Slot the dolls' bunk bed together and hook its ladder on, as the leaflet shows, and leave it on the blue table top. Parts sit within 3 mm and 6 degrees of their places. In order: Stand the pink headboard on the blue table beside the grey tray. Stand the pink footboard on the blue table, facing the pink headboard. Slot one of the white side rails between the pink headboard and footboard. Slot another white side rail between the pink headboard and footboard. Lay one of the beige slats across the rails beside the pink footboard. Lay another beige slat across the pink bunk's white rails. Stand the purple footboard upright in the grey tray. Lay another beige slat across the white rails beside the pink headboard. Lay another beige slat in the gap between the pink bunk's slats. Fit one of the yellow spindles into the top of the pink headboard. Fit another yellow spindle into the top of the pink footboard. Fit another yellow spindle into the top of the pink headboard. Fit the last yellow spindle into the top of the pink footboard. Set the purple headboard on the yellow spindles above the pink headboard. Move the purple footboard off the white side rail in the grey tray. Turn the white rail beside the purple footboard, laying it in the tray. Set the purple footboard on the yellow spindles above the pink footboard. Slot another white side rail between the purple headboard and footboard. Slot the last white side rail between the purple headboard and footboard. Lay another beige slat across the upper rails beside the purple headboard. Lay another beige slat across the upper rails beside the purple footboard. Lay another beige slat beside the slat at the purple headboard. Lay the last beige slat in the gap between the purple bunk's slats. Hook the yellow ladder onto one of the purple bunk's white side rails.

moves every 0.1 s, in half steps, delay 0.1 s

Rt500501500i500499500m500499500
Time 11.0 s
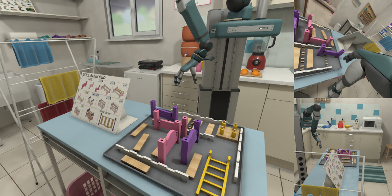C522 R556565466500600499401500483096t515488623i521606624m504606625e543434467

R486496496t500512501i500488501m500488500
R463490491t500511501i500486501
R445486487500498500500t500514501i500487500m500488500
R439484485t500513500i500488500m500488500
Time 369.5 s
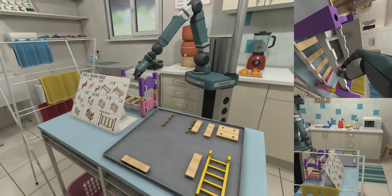C522 R480564507457583535439501421000t516538624i516556625m507544566e580458531

hold
R500502500
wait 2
R500502500t501505498i501495498
Rt500499500i500499500
Rt500498500i500502500
Rt500496500i499504500
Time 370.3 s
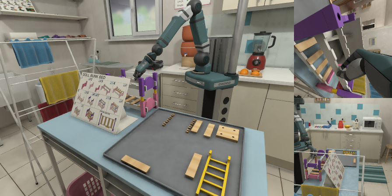C522 R480566507458584534438501421000t516537624i516557625m507544566e579458531

Rt500490500i499510500m500500502
hold
Ri500505500m500500502
Rt500498500i500501500m500500502
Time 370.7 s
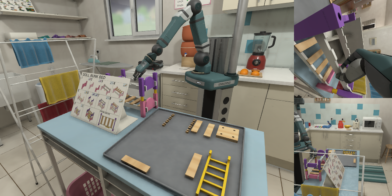C522 R480566507458584534438501421010t516529624i515565626m507544567e579458531

Rm500500502
Rm500500502
Rm500500502
Rm500500502
Rm500500502
Rm500500502
Rm499500502
R500490500m499500502
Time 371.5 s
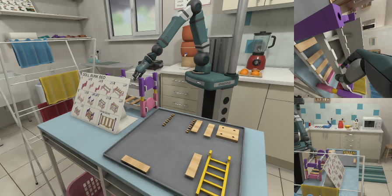C522 R480566507458584534438501421013t516527624i515566626m507543572e579458531

R500474500m500500502
R500464500
R502468501
R500478500
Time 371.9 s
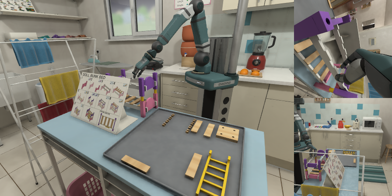C522 R480560507458584534438501421013t516527624i515566626m507543574e582458531

hold
hold
hold
Rt499498500i500504500m500500501
Rt499484502i499520500m499502509
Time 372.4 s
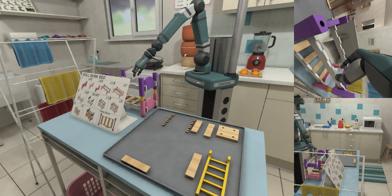C522 R480558507458584534438501421013t516527624i515566626m507543574e584457532

Rt499461498i501541494m497526534
Rt500446487i503550486m496565539
Rt500456483i505540484m497580521
Rt498473484i505525486m500558501
